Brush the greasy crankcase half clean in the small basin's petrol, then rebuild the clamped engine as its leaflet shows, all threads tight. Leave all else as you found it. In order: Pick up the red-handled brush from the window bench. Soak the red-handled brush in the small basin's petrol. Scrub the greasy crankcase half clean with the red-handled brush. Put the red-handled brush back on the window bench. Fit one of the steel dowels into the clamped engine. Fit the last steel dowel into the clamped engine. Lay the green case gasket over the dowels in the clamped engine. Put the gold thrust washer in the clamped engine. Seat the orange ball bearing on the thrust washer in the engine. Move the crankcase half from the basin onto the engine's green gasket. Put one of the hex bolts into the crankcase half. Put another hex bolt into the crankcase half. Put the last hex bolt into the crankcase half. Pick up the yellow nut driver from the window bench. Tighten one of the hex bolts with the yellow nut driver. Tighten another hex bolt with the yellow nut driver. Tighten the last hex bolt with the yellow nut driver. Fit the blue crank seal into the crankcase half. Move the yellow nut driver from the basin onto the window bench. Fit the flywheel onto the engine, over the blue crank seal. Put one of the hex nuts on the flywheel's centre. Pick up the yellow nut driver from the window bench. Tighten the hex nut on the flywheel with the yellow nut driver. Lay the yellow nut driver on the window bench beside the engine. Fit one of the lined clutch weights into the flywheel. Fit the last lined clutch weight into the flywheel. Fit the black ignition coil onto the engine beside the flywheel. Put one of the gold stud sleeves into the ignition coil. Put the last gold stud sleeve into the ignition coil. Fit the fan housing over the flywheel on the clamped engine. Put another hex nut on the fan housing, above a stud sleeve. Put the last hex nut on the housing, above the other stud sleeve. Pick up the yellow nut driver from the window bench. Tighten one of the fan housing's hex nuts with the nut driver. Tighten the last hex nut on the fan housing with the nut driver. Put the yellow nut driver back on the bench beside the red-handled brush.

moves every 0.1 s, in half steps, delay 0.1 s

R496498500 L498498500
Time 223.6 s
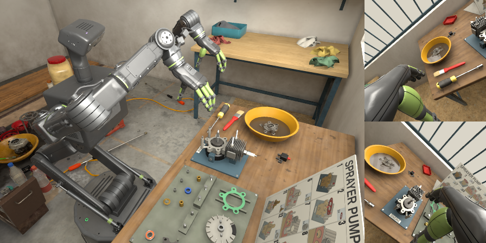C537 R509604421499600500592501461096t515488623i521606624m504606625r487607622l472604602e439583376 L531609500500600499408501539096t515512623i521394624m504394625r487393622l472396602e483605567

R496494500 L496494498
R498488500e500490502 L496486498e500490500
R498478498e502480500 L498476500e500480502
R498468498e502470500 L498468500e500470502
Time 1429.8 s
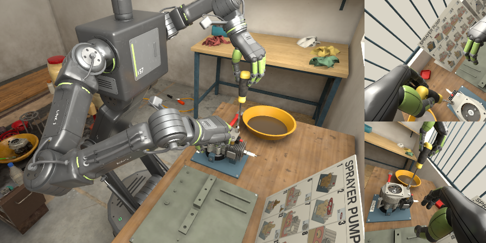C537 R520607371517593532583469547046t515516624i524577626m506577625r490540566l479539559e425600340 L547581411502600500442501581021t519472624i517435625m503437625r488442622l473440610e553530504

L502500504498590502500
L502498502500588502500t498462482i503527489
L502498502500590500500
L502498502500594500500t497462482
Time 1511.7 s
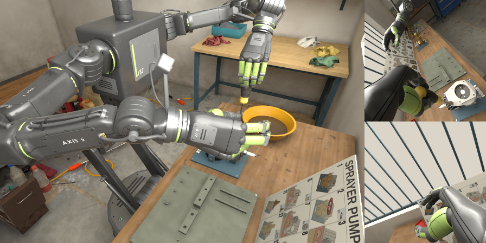C537 R533568345569534564569494428046t515516624i524577625m506577626r490540566l479539560e407571335 L548581411500600500546500589021t514470624i518435625m504434625r487440621l472438609e560551505

R461504544509476531500e508504499
R457500546507474529500e506506499
R455494546506474525500e506506499
R456492542506476519500e508504499
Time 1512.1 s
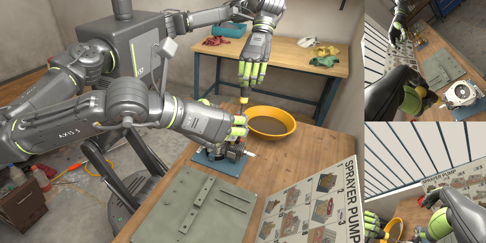C537 R523569354547543577580515442046t515516624i524577625m506577626r490540566l479539560e408572335 L548581411500600500546500589021t514470624i518435625m504434625r487440621l472438609e560551505

R460492536505478515500e508504499
R465492529503480512500e506504499
R474492521503484510500e506504499
R482494516501490506500e506504499
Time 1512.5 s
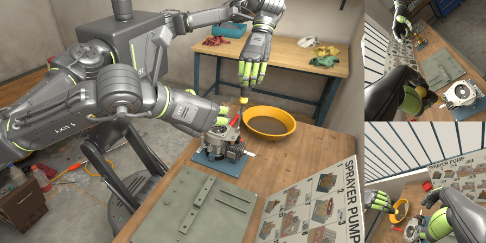C537 R514568361530545584586526456046t515516624i524577625m506577626r490540566l479539560e408573335 L548581411500600500546500589021t514470624i518435625m504434625r487440621l472438609e560551505

R491496509500494502500
hold
hold
hold
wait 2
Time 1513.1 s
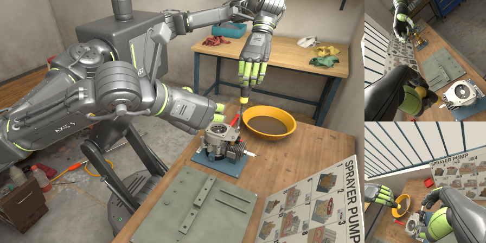C537 R513568363526545585587527459046t515516624i524577625m506577626r490540566l479539560e409573335 L548581411500600500546500589021t514470624i518435625m504434625r487440621l472438609e560551505

R500498504
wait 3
R502498502500502500500
R508498499500506498500
R517500490502510496500
R528502481502516496500
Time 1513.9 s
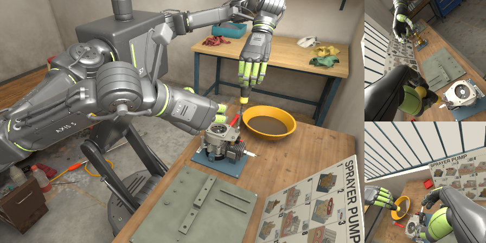C537 R514568362529545585586527457046t515516624i524577625m506577626r490540566l479539560e409573335 L548581411500600500546500589021t514470624i518435625m504434625r487440621l472438609e560551505

R539500474505522492500e512498497
R546498466505526488500e506496499
R550498459505530486500e514500497
R555498455506532484500e512504497
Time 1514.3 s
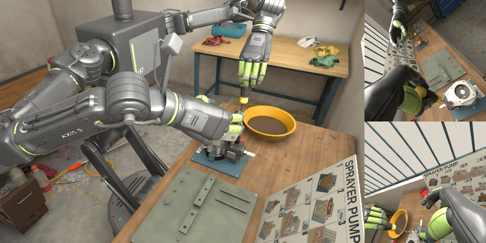C537 R524568354545539580579524444046t515516624i524577625m506577626r490540566l479539560e411574335 L548581411500600500546500589021t514470624i518435625m504434625r487440621l472438609e560551505

R555496451506534481500e514506497
R556490447504534476500e514502497
R553488449505532472500e521498496
R549482455505528466500e521498496
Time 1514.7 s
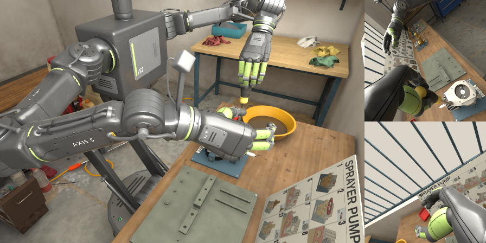C537 R537567342569526568566516427046t515516624i524577625m506577626r490540566l479539560e414574334 L548581411500600500546500589021t514470624i518435625m504434625r487440621l472438609e560550505

R544478462504522464500e522500496
R537474474502514462500e522496496
R529474487500506460500e522500496
R520476500498498460500e524500496
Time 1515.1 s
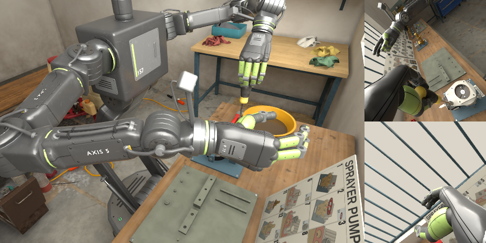C537 R547562334581503559559501419046t515516624i524577625m506577626r490540566l479539560e418573333 L548581411500600500546500589021t514470624i518435625m504434625r487440621l472438609e560551505

R512482515498490462500e528494497
R505486529496480465500e530494497
R497496544493470471500
R490508555492464477500
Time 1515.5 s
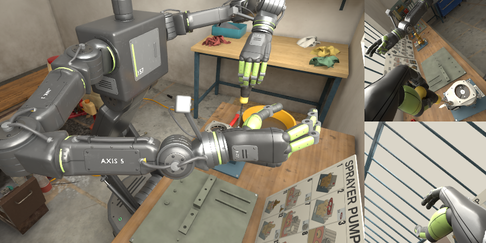C537 R549558338572484568565481426046t515516624i524577625m506577626r490540566l479539560e423572333 L548581411500600500546500589021t514470624i518435625m504434625r487440621l472438609e560551505

R482520560492458483500
R476532562491452491500
R468542561490450497500e532488499
R460546558489450505500e530486499
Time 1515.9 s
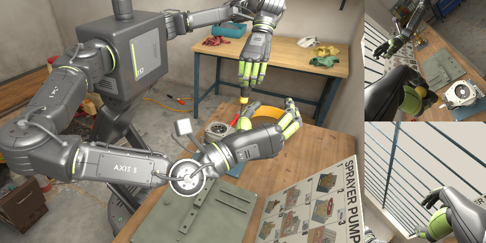C537 R544564352543483588583470453046t515516624i524577625m506577626r490540566l479539560e429571332 L548581411500600500546500589021t514470624i518435625m504434625r487440621l472438609e560551505

R455550550489450511500e526488501
R450552541490452517500e524488500
R448550535490454519500e526488501
R451546527490458521500
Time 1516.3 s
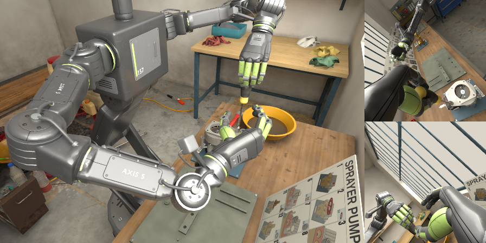C537 R532577362509493599597477489046t515516624i524577625m506577626r490540566l479539560e433568332 L548581411500600500546500589021t514470624i518435625m504434625r487440621l472438609e560550505

R454540517490464521500
R459532512492470519500
R465526508494476517500
R471518507495482514500
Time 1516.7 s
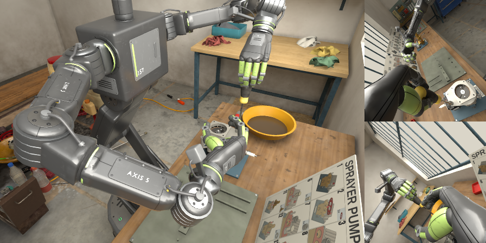C537 R522586365484499599598492516046t515516624i524577625m506577626r490540566l479539560e437567333 L548581411500600500546500589021t514470624i518435625m504434625r487440621l472438609e560551505

R481510504495490510500
R492504503498494504500
hold
hold
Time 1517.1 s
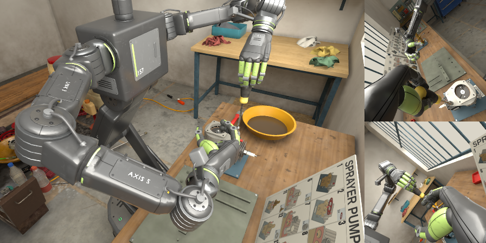C537 R518589365477500597597499523046t515516624i524577625m506577626r490540566l479539560e437566333 L548581411500600500546500589021t514470624i518435625m504434625r487440621l472438609e560551505

L498496504500494500500
L498496504500486500500
L500496504500482500500
L500496502498484500500
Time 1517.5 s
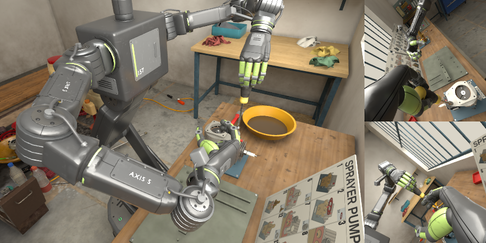C537 R518589365476500597597499524046t515516624i524577625m506577626r490540566l479539560e438566333 L548581411500600500539500592021t512471624i518436625m504433625r487439622l472438609e560550506

R498498504 L498496502498490500500i502523491r501506498
hold
L500496504
Lt501463483i500520492
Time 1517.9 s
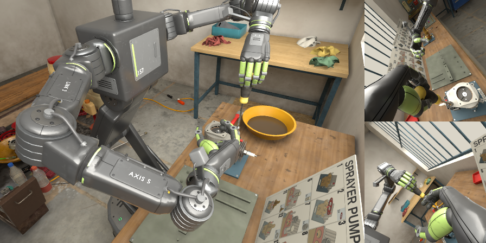C537 R518589366476500597597499524046t515516624i524577625m506577626r490540566l479539560e438566333 L548581411500600499533501594021t511471624i521437625m504433625r487440621l472438609e560549507

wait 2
Lt502463483i498518493
L500496504500502498500
hold
L500496504
L500496504500500500500
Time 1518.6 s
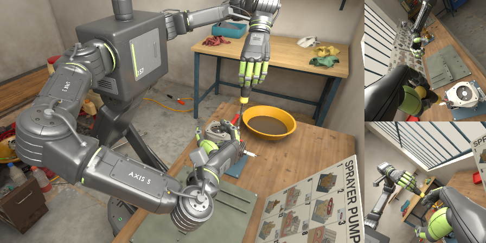C537 R518589365477500597597499523046t515516624i524577625m506577626r490540566l479539560e438566333 L548581411500600500533500594021t512471624i521437625m504433625r487441621l472438609e560549507

Lt503463483
R500496504
R504492504500504498500
R512482503501508492500
R520472502504514484500 Lt504463483
R528464503506520481500
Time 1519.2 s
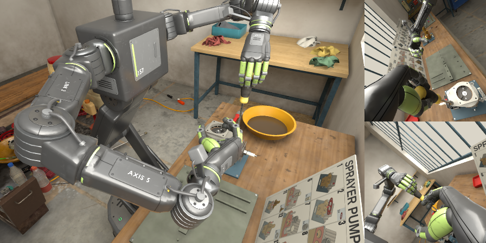C537 R520587366481500598598494519046t515516624i524577625m506577626r490540566l479539560e437566333 L548581411500600500533500594021t512471624i521437625m504433625r487441621l472438609e560549508

R534454499508526477500
R539442494509530473500
R542434486509536473500
R542428478511542475500
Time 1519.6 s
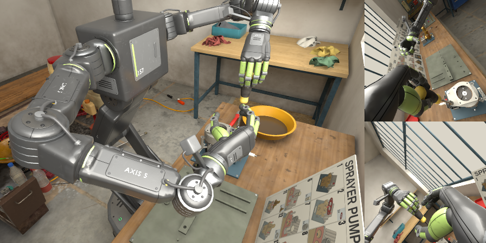C537 R529576364501495600597475498046t515516624i524577625m506577626r490540566l479539560e435567332 L548581412500600500533500594021t513471624i521437625m505433625r487441621l472438609e560549508

R541426468512546477500 Lt505462483
R541426458512550481500e482516500
R538432448511554487500e480516500
R532442439511554495500e480512500 Lt503469487i499515494m500515494r500503499
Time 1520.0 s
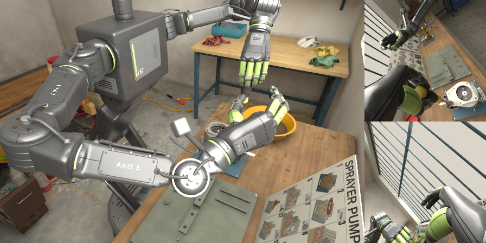C537 R540559355534484592584462462046t515516624i524577625m506577626r490540566l479539560e431569332 L548581412500600500533500594020t514471624i521437625m505434625r487441621l472438609e560549508

R527454434512552505500e478514502 Lt502474491i500512496m500513495r500502499
R521468436511550513500e478514502
R516484439510544521500 Lt502473490
R509502449511536529500
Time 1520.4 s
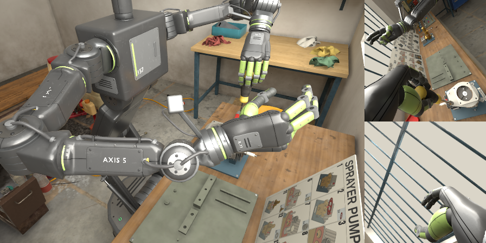C537 R547551339567480571565470430046t515516624i524577625m506577626r490540566l479539560e425571332 L548581411500600499533500594021t514471624i523437625m504434625r487442621l472438609e560549507

R500508460509528533500
R493522475506520539500e482504502
R484528494504510541500e484506502
R474530515504500541500e484504502
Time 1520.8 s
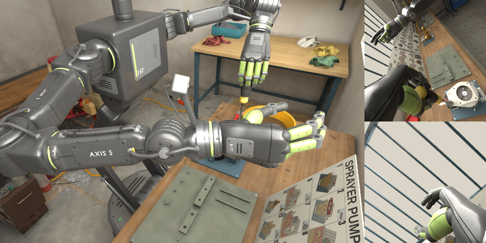C537 R548555331583496556556492417046t515516624i524577625m506577626r490540566l479539560e421573333 L548581411500600500533500594021t514471624i523437625m504433625r487442621l472438609e560549507

R469530531502490540500e486504503 Lt503473490
R461526544498482540500e486504503
R454524556496474538500e486502503
R449520561497470534500e486502503
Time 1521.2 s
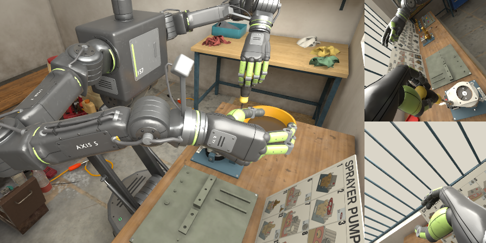C537 R540563338575521563563510423046t515516624i524577625m506577626r490540566l479539560e416574334 L548581411500600500533500594021t514471624i523437625m504434625r487442621l472438609e560549507

R445514563495468528500e488502503
R441510562494466523500e488502503
R442506558494466521500e494498501
R446502553494468517500e494500501
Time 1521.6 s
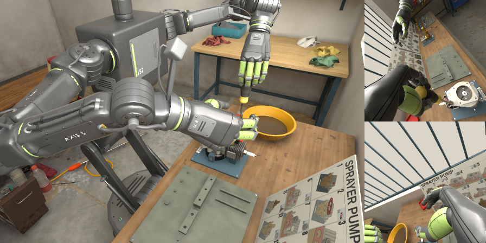C537 R527567351552537577576521439046t515516624i524577625m506577626r490540566l479539560e412574334 L548581412500600500533500594021t514471624i523437625m504434625r487442621l472438609e560549507

R451500545495470514500e494504501
R456500538495474510500e496502502 Lt504473490i498512496
R465498531495480508500e500500500
R474496521497486506500e500504500
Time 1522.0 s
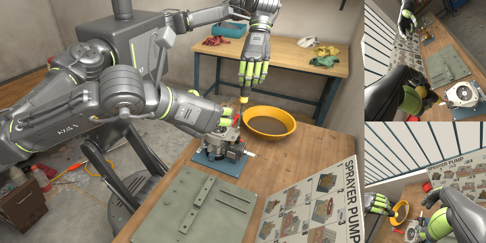C537 R516568361531544584585526455046t515516624i524577625m506577626r490540566l479539560e410573335 L548581411500600500533500594021t515471624i522437625m504434625r487442621l472438609e560549507

R484496514500492502500e500502500
R495498508500496502500
hold
R500498502
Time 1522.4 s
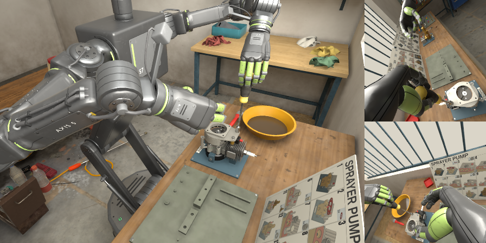C537 R513568363526546585587528459046t515516624i524577625m506577626r490540566l479539560e409573335 L548581412500600500533500594021t515471624i522437625m504434625r487442621l472438609e560549507

hold
R502500504500498498500t500499500i500501500m500502500
R516508520505492494500
R534520538509484489500m500501500
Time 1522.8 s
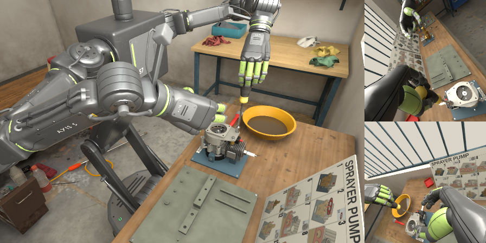C537 R513568363525545586588527460047t515516624i524578625m506578626r490540566l479539560e410574335 L548581412500600500533500594021t515471624i522437625m504434625r487442621l472438609e560549507

R549530549512478485500
R557536554514474483500
R559536556516474484500
R558534558518474486500
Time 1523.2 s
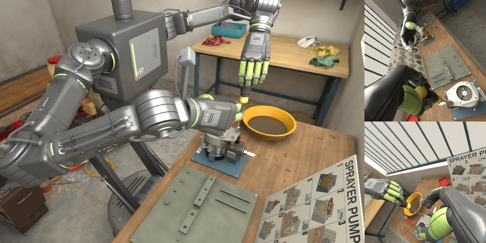C537 R524575374513534593596520479048t515516624i524578625m506578626r490540566l479539560e421583334 L548581411500600500533500594021t515471624i522437625m504434625r487442621l472438609e560549507

R556536558518474486500
R556536558520474486500
R558536558519474488500
R558534558519474490500
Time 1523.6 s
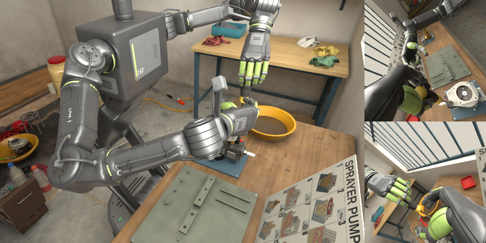C537 R537583386496519598599511501048t515516624i524578625m506578626r490540566l479539560e440597339 L548581412500600500533500594021t515471624i522437625m504434625r487442621l472438609e560549507

R558534558521474490500e591536550
R556534558521474492500
R551530551519478494500
R540524542515482495500
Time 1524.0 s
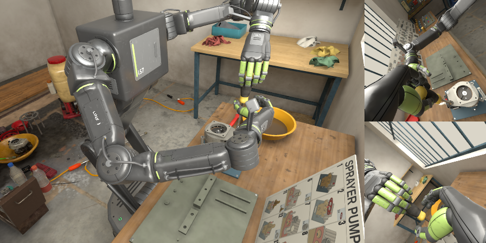C537 R550591398477505597597503523048t515516624i524578625m506578626r490540566l479539560e460606350 L548581412500600500533500594021t516471624i522437625m504434625r487442621l472438609e560549507

R521514526508490497500
hold
hold
hold
